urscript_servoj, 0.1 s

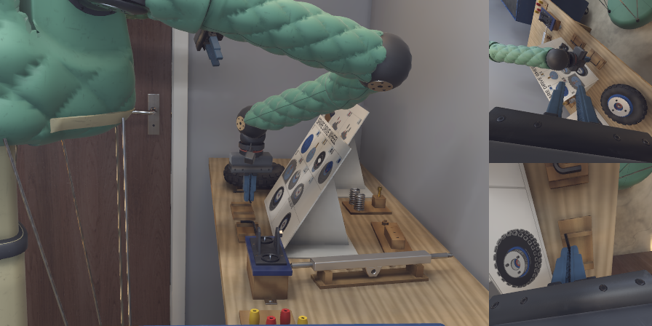R joints 75 20 -113 105 66 -66 28, 590 73 54, 0 3 -100, -91 41 1, 3. L joints 59 73 -62 123 117 -66 32, 602 274 407, -8 -69 -72, 11 71 -69, 20. Torso joints 920. Base. Camera -413 -1347 591, 55 80 -25, 83 -56 3
servoj([1.3073, 0.3483, -1.9748, 1.8383, 1.1593, -1.1469, 0.4822]) # right
rq_move(247) # right
servoj([1.0335, 1.2806, -1.0767, 2.1411, 2.0409, -1.1499, 0.5550]) # left
rq_move(209) # left
set_torso([0.920])
set_base([0.000, 0.000, 0.0000])

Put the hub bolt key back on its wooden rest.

servoj([1.2855, 0.3384, -1.9747, 1.8139, 1.1512, -1.1671, 0.5527]) # right
rq_move(254) # right
servoj([1.0339, 1.2800, -1.0770, 2.1428, 2.0396, -1.1492, 0.5573]) # left
set_base([0.000, 0.000, 0.0005])
